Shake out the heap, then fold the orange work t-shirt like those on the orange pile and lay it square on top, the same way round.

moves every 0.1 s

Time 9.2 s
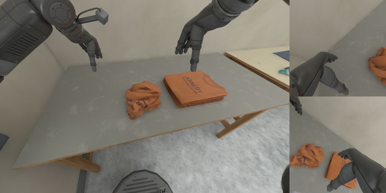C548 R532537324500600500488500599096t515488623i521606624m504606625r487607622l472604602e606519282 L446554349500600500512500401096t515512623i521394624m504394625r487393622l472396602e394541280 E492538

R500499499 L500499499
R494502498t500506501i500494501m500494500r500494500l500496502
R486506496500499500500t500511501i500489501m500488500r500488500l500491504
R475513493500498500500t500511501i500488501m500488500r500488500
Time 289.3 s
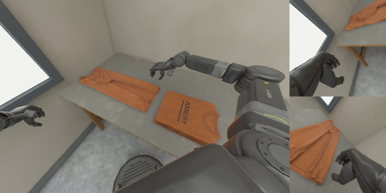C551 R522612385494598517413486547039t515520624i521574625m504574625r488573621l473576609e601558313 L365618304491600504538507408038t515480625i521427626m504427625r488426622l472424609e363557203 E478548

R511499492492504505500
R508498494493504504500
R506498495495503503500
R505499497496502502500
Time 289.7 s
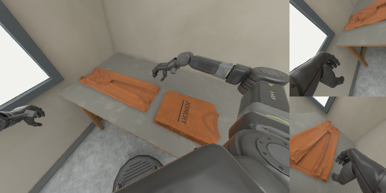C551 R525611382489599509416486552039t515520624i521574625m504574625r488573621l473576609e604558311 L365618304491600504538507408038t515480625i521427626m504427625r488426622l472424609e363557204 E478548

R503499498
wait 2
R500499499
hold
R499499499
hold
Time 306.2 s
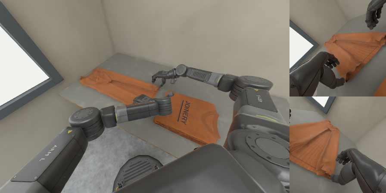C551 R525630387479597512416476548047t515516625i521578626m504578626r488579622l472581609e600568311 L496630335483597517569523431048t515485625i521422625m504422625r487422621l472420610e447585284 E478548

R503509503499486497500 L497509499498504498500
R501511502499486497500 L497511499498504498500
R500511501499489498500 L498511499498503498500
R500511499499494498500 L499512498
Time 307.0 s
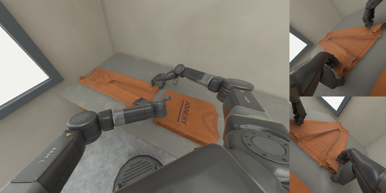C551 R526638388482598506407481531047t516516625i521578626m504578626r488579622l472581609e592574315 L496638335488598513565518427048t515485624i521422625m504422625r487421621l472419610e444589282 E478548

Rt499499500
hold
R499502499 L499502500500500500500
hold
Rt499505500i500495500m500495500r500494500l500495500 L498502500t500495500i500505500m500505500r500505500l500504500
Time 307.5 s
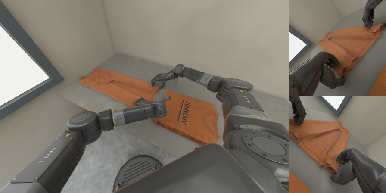C551 R526638388483598505407482531047t515516624i521578626m504578626r488579622l472581609e592574316 L496639335489599513565517426047t515484624i521422625m504422625r487421621l472419610e444589283 E478548

R498502500501500501500t500505500 L497502500501500501500
R497503500501500502500i500495500m500495500l500495500 L497502501502500502500i500505500m500505500r500505500e503505498
R496503500501500503500t500505500i500494500m500494500r500494499l500495500 L496502502502500503500t500495500i500505500m500505500r500505500l500504500e504507497
R496503500501500503500i500494500m500494500r500494499l500495500 L496503503502499503500i500505500m500505500r500505500l500504500e504508496
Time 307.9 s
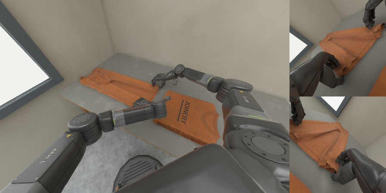C551 R525638389481598507407480531037t515519625i521571626m504571626r488571622l472574609e592575316 L495638336487598515565520426037t515481624i521428625m504429625r487428621l472425610e444590282 E478548

R496503500501500503500t500505500i500494500m500494500r500494500l500495500 L496503503503499502500t500496500i500505500m500505500r500505500l500504500e503507496
R496504500501500503500t500505500i500494500m500494500r500496500l500495500 L496503502503500502500t500495500i500505500m500505500r500505500l500504500e503506496
R495504500501500503500t500505500i500494500m500494500r500496500l500495500 L495503502502500503500i500505500m500505500r500505500l500505500e502504498
R495504500t500505500i500494500m500494500r500495500l500495500 L495504502502500503500t501495500i500505500m500505500r500505500l500505500e503503498
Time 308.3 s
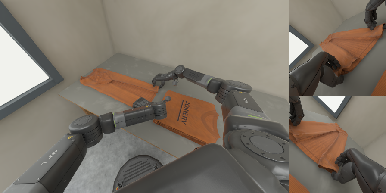C551 R524638389477597508408476531025t515523625i521564626m504564626r488565621l472568609e592576315 L495638337485597518565523427027t515477624i521435625m504435626r487434621l472430610e444592281 E478548

R495504500500500503500t500506500i500494500m500494500r500495500l500495500 L495504502t500495500i500505500m500506500r500505500l501506500e503505498
R495504500501500503500i500494500m500494500r500495500l500495500 L495504503502499502500i500505500m500506500r500505500l501506500e503506496
R495504500501500503500t500506500i500494500m500494500r500495500l500495500 L495504503503499503500t500496500i500505500m500506500r500505500l500506500e504507496
R496504500501500503500t500505500i500493500m500494500r500495500l500495500 Lt500496500i500505500m500506500r500505500l500506500e503506497
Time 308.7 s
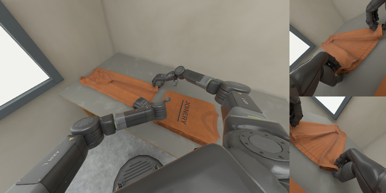C551 R523639389474596509409473530012t515529624i521557626m504557626r488559622l472562609e592577315 L494639338482596520564527428016t515472624i521441625m504442626r487440622l472437610e445594280 E478548

R496504501t500505500i500493499m500494499r500495500l500495500 L496504502502500503500t500496500i500505500m500506500r500505500l500506500
R496504501501500503500t500505500i500493499m500494499r500495500l500495500 L495504503502500502500t500496501i500506500m500506500r500505500l500506500
R495503500t500505500i500493499m500494499r500495500l500495500 L495504503502500502500t500496501i500506500m500506500r500505500l500506500e502504497
R496504500500500502500t499505500m500494500r500495500l500495500 L495504502502500502500t500496500i500506499m500506499r500505500l500506500e503505496
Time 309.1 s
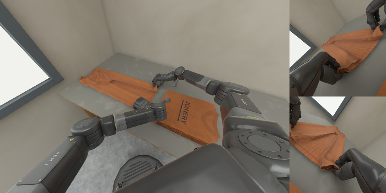C551 R522639390471595510410469530003t515534625i521551626m504551626r488553622l472556609e591579315 L493639338481595523563530429005t515467625i521446626m504448626r487446622l472445610e445595279 E478548

Rt500506500r500495500l500495500 Lt500494500i500507499m500506499r500505500l500506500e503504497
Rt500508498i499495498m500497498r500495500l500494500 Lt500494499i500507498r500505500l500506499
Rt501520493i498489496m500493496 Li500504499m501503499r500505500
R498504500500500500500t503531487i498483492m501490494 Lt501481494i499511496m501507497
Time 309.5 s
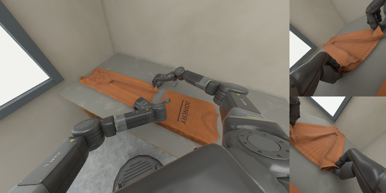C551 R522639390470595510410469530001t515534625i520550625m503551626r488547622l472549609e591579315 L493639339480595524563531429002t515466625i521448626m504450626r487452622l472451609e445596279 E478548

Rt504534485i498482491m501489494 Lt503471488i498516493m501510495
Rt504533485 Lt503468486i498519492
Lt503468485m502511494
Lm503510495
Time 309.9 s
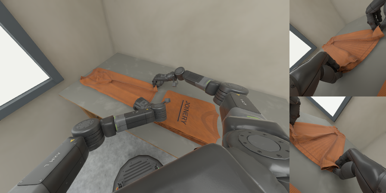C551 R522639390470595510410468530000t515536625i522551626m503551626r488547622l472549609e591579315 L493639339480595524563531429000t515465625i519449626m502452626r487454622l472451609e445596279 E478548

Lt504467486i499519492
hold
Li499519491
Lt503466485i497520491
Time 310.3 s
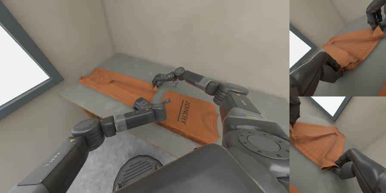C551 R522639390470595510410468530000t515536625i522551626m503551626r488547622l472549609e591579315 L493639339480595524563531429000t516465625i522448626m503451627r487454622l472451609e445596279 E478548

hold
L498503501
hold
R498501500 L497501501
R498498500499501499500 L496498500499500499500
R496493501499502497500 L495493500498500498500
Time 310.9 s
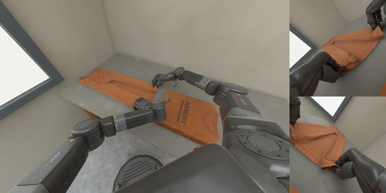C551 R521639390470595509410469530000t515536625i522551626m503551626r488547622l472549609e591579315 L493639338480595523563530429000t515465625i520448626m503451627r487454622l472451609e445596279 E478548

R495487502499504496500 L494487500498500497500
R494483503499504496500 L494484500498500497500
R493481503499504497500e501484504 L493483500498500497500
R492482502499504497500 L493483500499500497500
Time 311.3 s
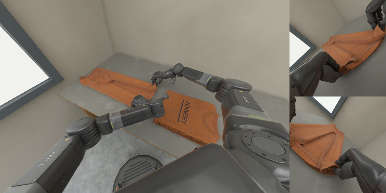C551 R520633391476597509410474535000t515536625i522551626m503550626r488547622l472549609e592574316 L491633338484597520564525428000t515464625i520448626m504451627r487454622l472451609e442594279 E478548

R493484503499504497500 L492484501499500497500
R492484503499504497500 L492485502498500497500e491490505
R491484503499504497500 L491485502498500497500e489484508
R491486503499503498500 L491487502e489483508
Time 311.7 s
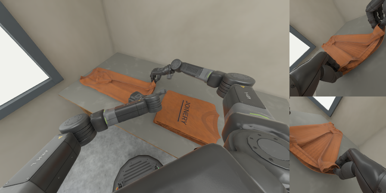C551 R517627392480598509411478541000t515536625i522551626m503550626r488547622l472549609e591569318 L488627339488598518565521427000t515464625i520448626m504451627r487454622l472451609e437590281 E478548

R492490502499502498500 L493490501499500498500e492486506
R495493501500502499500 L496494500e496491503
L498496500
hold
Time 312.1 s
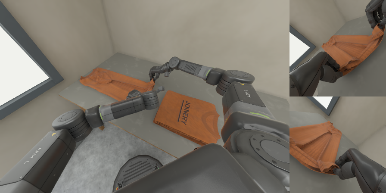C551 R515625393482598509412480543000t515536625i522551626m503550626r488547622l472549609e590567319 L486625340490598517566519427000t515464625i520448626m504451627r487454622l472451609e434586283 E478548

hold
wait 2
L499499498
hold
R499497499 L499498499
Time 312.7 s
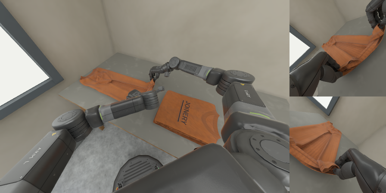C551 R515625393482598509412480543000t515536625i522551626m503550626r488547622l472549609e590567319 L486625340490598517566519427000t515464625i520448626m504451627r487454622l472451609e434586283 E478548

R497493500499501499500 L497493500e498494503
R494487502499502499500 L494488502500500499500e493487505
R491481504499504498500 L491481503499501498500e489480507
R489477505499505498500 L489477505499501497500e487476507
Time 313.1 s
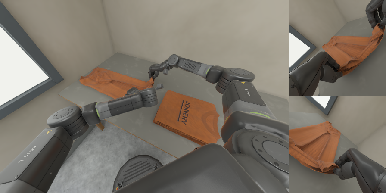C551 R513621394483598508413482546000t515536625i522551626m503550626r488547622l472549609e588564320 L484621341491598516565518427000t515464625i520448626m504451627r487454622l472451609e432581284 E478548

R488475505499505497500 L488475505499500497500e486473506
R489476504499504498500 L489476504499500497500e488474505
R491480503500503498500 L491481503e491478504
R494486502500503499500 L494487502500500498500e494485503
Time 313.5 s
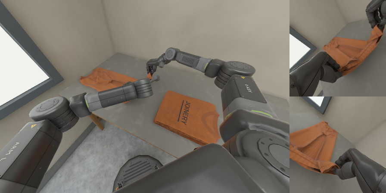C551 R510612397487599508416485552000t515536625i522551626m503550626r488547622l472549609e585559323 L480612343495599515566515426000t515464625i520448626m504451627r487454622l472451609e426572286 E478548

L497493500
hold
hold
hold
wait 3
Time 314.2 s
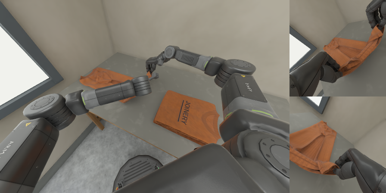C551 R509610397487599508416485553000t515536625i522551626m503550626r488547622l472549609e585558323 L480610344496599515566514426000t515464625i520448626m504451627r487454622l472451609e425570286 E478548

B502502500
L500498499 B507506500
B514513500
B522519500
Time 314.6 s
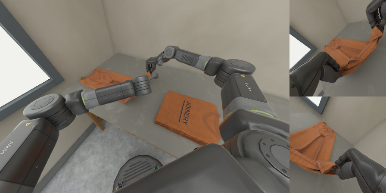C551 R508610398487599508417485553000t515536625i522551626m503550626r488547622l472549609e583558324 L479610344496599515566515426000t515464625i520448626m504451627r487454622l472451609e424570287 E478548

B528525501
B534531501
B540536501
B544539500
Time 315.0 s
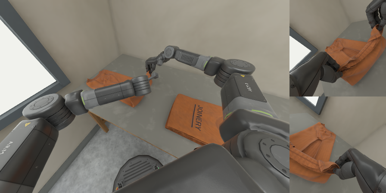C551 R508610397487599508416485553000t515536625i522551626m503550626r488547622l472549609e584558323 L479610344496599515566514426000t515464625i520448626m504451627r487454622l472451609e424570287 E478548

B547542500
B550545501
B552547501
B553548501
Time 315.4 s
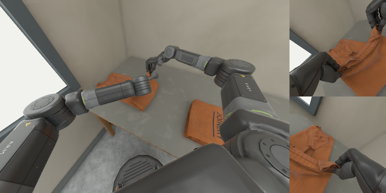C551 R508610397487599508416485553000t515536625i522551626m503550626r488547622l472549609e584558323 L479610344496599515566514426000t515464625i520448626m504451627r487454622l472451609e425570287 E478548

B552547501
B552546501
B550544501
R500498499 B546541501
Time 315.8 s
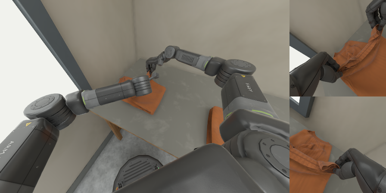C551 R509610397487599508416485553000t515536625i522551626m503550626r488547622l472549609e586558323 L480610344496599515566514426000t515464625i520448626m504451627r487454622l472451609e426569286 E478548

B541538501
B536533500
B531528500
B525522500
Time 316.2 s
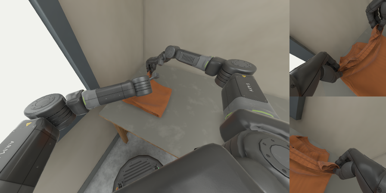C551 R509610397487599508416485553000t515536625i522551626m503550626r488547622l472549609e586558322 L481610343496599515566514426000t515464625i520448626m504451627r487454622l472451609e427569286 E478548

B518516500
B511510500
hold
hold
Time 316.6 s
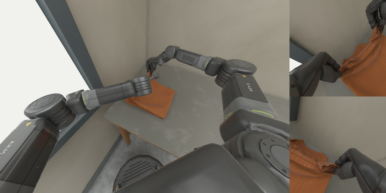C551 R510610397487599508416485553000t515536625i522551626m503550626r488547622l472549609e586558322 L481610343496599515566514426000t515464625i520448626m504451627r487454622l472451609e427569286 E478548

hold
hold
hold
hold
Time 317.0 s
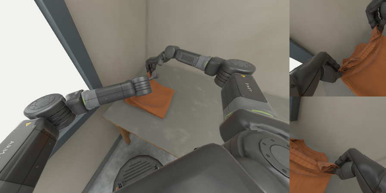C551 R508610397487599508416485553000t515536625i522551626m503550626r488547622l472549609e584558323 L480610344496599515566514426000t515464625i520448626m504451627r487454622l472451609e425569287 E478548

hold
hold
hold
hold
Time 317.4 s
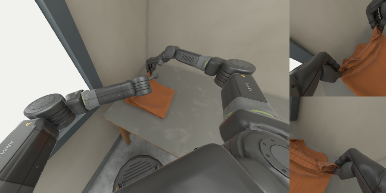C551 R509610397487599508416485553000t515536625i522551626m503550626r488547622l472549609e585558323 L480610344496599515566514426000t515464625i520448626m504451627r487454622l472451609e425569286 E478548

hold
hold
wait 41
R498501500499501498500 L498501500499500499500
R495503501498501496500 L496504501497499497500e498496500
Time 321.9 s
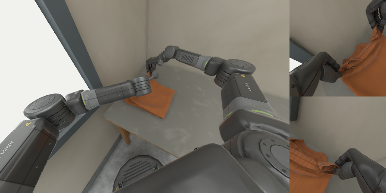C551 R509610397488599507417486553000t515536625i522551626m503550626r488547622l472549609e584558323 L480610344496599515566514426000t515464625i520448626m504451627r487454622l472451609e425570286 E478548

R492506502497502493500 L493507503494498495500e495491501
R490509503497502491500 L491509504493498494500e494489501
R490511503496502490500 L491510505492498494500e495491500
R490510503496502490500 L491510505492498494500e496496499
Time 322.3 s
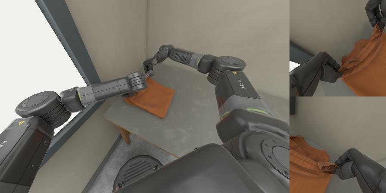C551 R506614399499600502417498556000t515536625i522551626m503550626r488547622l472549609e576557327 L477615345503600505569502427000t515464625i520448626m504451627r487454622l472451609e423566286 E478548

R491511503496503490500 L491511504492498494500
R491512503496503490500 L492513503492499494500
R490511503496502490500 L492512504492499494500
R490512503496502490500 L492513504492498494500
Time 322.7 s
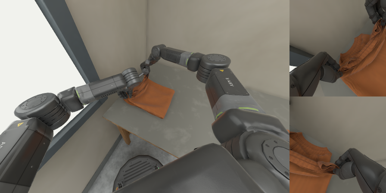C551 R503620400513599496420513558000t515536625i522551626m503550626r488547622l472549609e565557330 L474620347512599494570487429000t515464625i520448626m504451627r487454622l472451609e422568286 E478548

R491513503497502492500 L492513504493497494500
R491514502497503493500 L493514503494498495500
R492515502498502493500 L493514503495498496500
R492515502498502493500 L493514503495498496500
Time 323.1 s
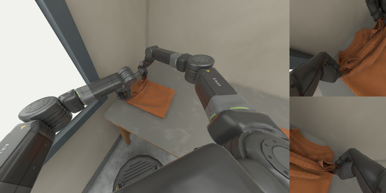C551 R500626402523597491424524560000t515536625i522550626m503550626r488547622l472549609e553559331 L472626349519597485570476433000t515464625i520448626m504451627r487454622l472451609e422572285 E478548

R492515502498502493500 L493515502495497496500
R492513502498502494500 L494515502495498496500
R494511501498502495500 L495512501496498497500
R496508500499501496500 L496508501497499498500
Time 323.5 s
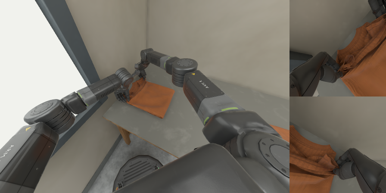C551 R497632403531594486428532561000t515536625i522550626m503550626r488547622l472549609e539563330 L470632350525595479571467438000t515464625i520448626m504451627r487454622l472451609e423575284 E478548

L499504499499499499500
R499501498500500499500
R500498498
hold
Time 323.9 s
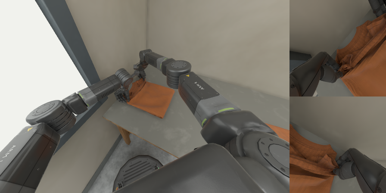C551 R497633403533593486429534561000t515536625i522550626m503550626r488547622l472549609e534564330 L470633350526594478571466439000t515464625i520448626m504451627r487454622l472451609e424575284 E478548

hold
hold
hold
L499498499
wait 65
R499498498501500501500t504531486i497482491m502490495 L498499500t503468485i499519491m501510494r500499500l500499501
R497498498t502518493i499493497m501500498r499508501l498506501 L497499500501500501500t502481492i500506497m501500497r500492501l497492502
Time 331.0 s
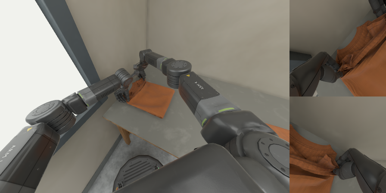C551 R497633403532594486429534561000t515536625i522550626m503550626r488547622l472549609e535564330 L470633350526594478571466439000t515464625i520448626m503451627r487453622l472451609e424575284 E478548

R497498499502500502500t501497499i499512501m501513500r499524503l498518501 L496498500502500502500t500503498i501487501m501486499r499482502l498480502
R495498499t500482500i499524500m500523500r499525500l500528500 L496498500502500502500t499519500i500479500m502475500r499474501l501473500
R497497499502500502500t500478500i499524499m500520499r501518500l501522499 L496498501502500502500t499523501i500480500m501475500r500477499
R496497499r501507498 L497498501502500502500i500485499m501485500
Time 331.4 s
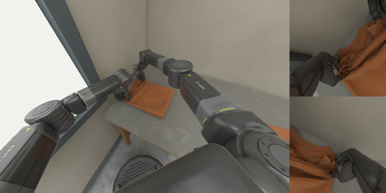C551 R495633404530595488428531562031t515524624i521570626m504570626r487571623l471574610e537564330 L468633351523595480572470438032t515477624i521431626m504430626r486429623l471426610e423575284 E478548

R497497500502500502500t500493500m500507499r501506499l501505499 L497498500t500507500i500493499m500493500r501494499l501495499
R496498499502500502500i500502500 L496498500501500502500t500501500m500499500
R497498499502500502500 L496498500502500502500t500499500
R497498499502500502500 L496498500502500502500
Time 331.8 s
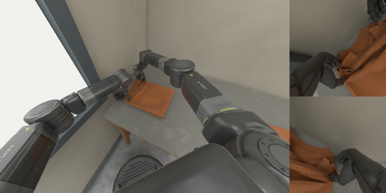C551 R494633404528596490427527563045t515517624i521577625m504576625r488577622l472578609e539564330 L467633352520596482573473437045t515484625i521424625m504424626r487424622l472421609e423575284 E478548

R496498499 L496498500502500502500
R496498499502500502500 L496498501502500502500e500495502
R495497499502500502500 L497498501
R497497500502500502500 L496498501501500502500
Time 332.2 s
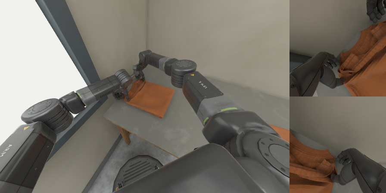C551 R492632405525597493426524563045t515517624i521577625m504577625r488577622l472579609e540564330 L465632352518597485574476437044t515483625i521424625m504424626r487424622l472421609e422573284 E478548

R497497500501500502500 L496498500502500502500
R497498499501500502500 L497498500502500502500
L498498499
hold
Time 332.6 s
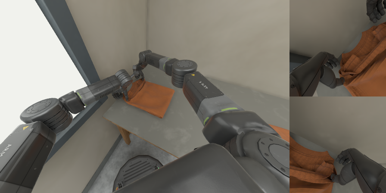C551 R491632405523597494426521564045t515517624i521577625m504577625r488577622l472579609e541564330 L464632353516598486574479436044t515483625i521424625m504424626r487424622l472421609e422573284 E478548

L499499499
L499499499
hold
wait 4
R499497498501500500500 L499497499
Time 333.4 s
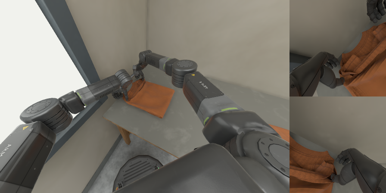C551 R491632405523597494426521564045t515517624i521577625m504577625r488577622l472579609e541564330 L464632353516598486574479436044t515483625i521424625m504424626r487424622l472421609e422573284 E478548

R497495498 L498495500501500501500
R496492498502500500500 L496493501
R494491498503500500500 L495492502501500501500
R494490499 L495490502501500501500
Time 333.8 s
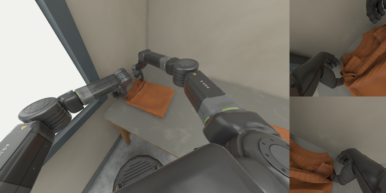C551 R490630405523597497426519564045t515517624i521577625m504577625r488577622l472579609e542562331 L463630354515598487574481436044t515483625i521424625m504424626r487424622l472421609e421572284 E478548

R494490499502500500500 L495490502501500501500
R495491499502500500500 L496492502501500501500
R496494498 L497494501
R498497498501499500500e498496500
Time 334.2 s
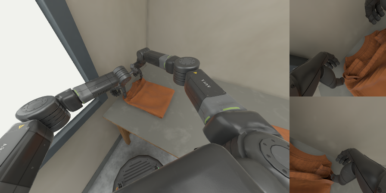C551 R488627406522597499426518565045t515517624i521577625m504577625r488577622l472579609e542561331 L461627355513598488575482436044t515483625i521424625m504424626r487424622l472421609e421570285 E478548

R499498498 L499498499
hold
hold
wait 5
Rl500501500
